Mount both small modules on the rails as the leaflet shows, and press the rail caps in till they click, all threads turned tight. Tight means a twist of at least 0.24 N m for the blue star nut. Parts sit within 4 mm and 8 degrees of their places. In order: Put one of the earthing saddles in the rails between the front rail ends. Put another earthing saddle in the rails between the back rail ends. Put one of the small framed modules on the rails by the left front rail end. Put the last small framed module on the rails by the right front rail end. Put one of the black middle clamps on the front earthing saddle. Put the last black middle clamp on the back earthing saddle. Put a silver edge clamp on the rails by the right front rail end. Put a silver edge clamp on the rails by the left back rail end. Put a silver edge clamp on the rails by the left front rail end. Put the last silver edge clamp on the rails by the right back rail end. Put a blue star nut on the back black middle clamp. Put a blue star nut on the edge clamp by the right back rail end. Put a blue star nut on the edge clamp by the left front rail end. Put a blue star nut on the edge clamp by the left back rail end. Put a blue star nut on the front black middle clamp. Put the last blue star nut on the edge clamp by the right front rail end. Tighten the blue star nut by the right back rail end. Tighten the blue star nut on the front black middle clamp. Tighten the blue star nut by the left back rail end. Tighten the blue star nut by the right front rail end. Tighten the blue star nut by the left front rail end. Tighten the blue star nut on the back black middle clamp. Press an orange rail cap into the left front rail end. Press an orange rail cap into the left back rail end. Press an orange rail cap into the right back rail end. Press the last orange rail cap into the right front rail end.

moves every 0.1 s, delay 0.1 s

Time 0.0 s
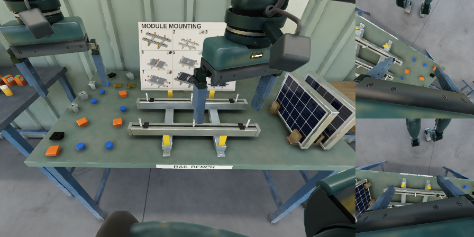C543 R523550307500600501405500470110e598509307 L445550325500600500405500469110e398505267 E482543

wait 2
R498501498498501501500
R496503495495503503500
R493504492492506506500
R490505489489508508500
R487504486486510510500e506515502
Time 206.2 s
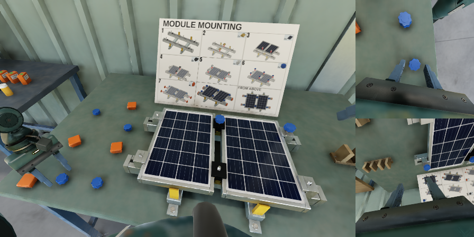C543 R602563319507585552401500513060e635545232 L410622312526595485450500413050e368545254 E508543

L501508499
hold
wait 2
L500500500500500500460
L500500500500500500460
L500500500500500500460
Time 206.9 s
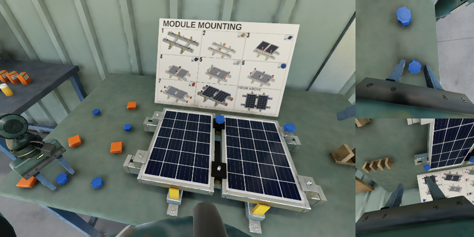C543 R602563319507585552401500513060e635545232 L410625312526595485450500413050e368544256 E508543

L500500500500500500460
hold
hold
hold
hold
L505488501
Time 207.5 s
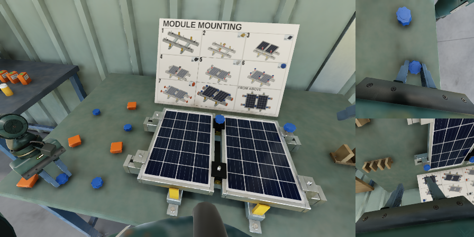C543 R602563319507585552401500513060e635545232 L410625312526595485450500413030e368544256 E508543

L512476503500499500500
L526467504500497500500
L539465504500495500500
L549466505500493501500
L554470505500491501500e511461534
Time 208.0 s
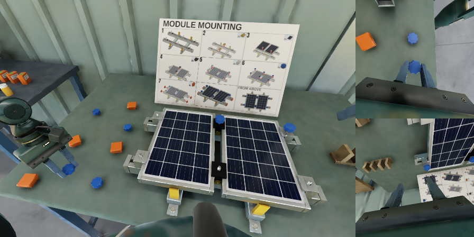C543 R602563319507585552401500513060e635545232 L422611313526596487455500411030e369542258 E508543

L556473506500490500500
L557476505500489499500
L558478505500489499500
L559480505500489499500
L559484505501491499500
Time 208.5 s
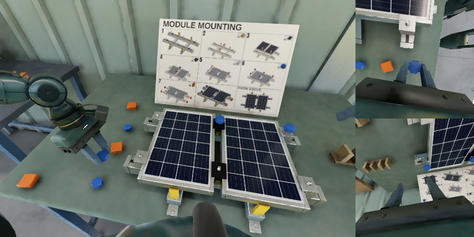C543 R602564319507585552401500513060e635545231 L452599315527596491472499404030e378521277 E508543

L556488505501492499500
L544495504500494499500e533485528
L530501503
L516503502
hold
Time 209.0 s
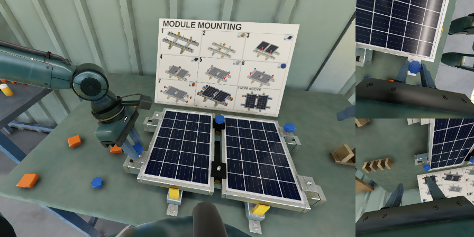C543 R602563319507585552401500513060e635545231 L474595317528596494482499402030e396509294 E508543

hold
hold
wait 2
L499500501
hold
hold
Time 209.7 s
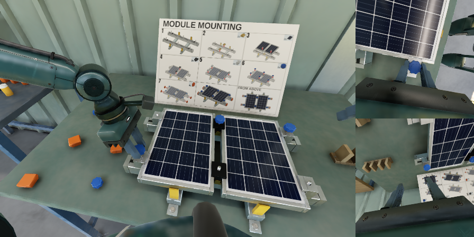C543 R602563319507585552401500513060e635545232 L475595317529596494481499402030e397509295 E508543

hold
L501501499501499499500
hold
L500503499
L500506499
L501507499
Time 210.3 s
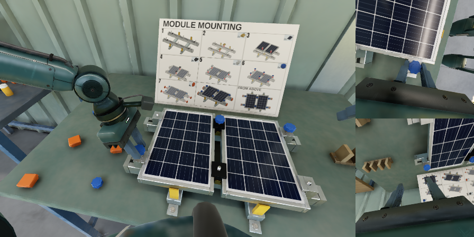C543 R602563319507585552401500513060e635545232 L475596317530595495483500402030e397509294 E508543

L500507500
hold
hold
hold
L500500500
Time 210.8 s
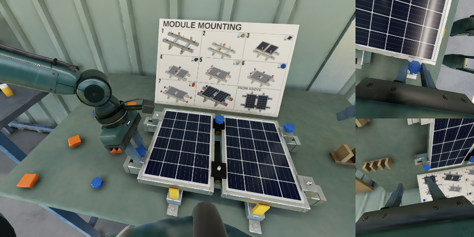C543 R602563319507585552401500513060e635545232 L475598317530595495482500402030e397509295 E508543

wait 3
L500500500500500500514
L500501500
L500502500
hold
L500501500
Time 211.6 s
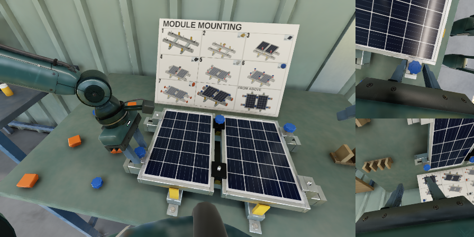C543 R602563319507585552401500513060e635545232 L475598317529595495482500402044e397510295 E508543

hold
hold
L498489500
L493478500500500499506
L478476497500499498500
L463484494500498496500
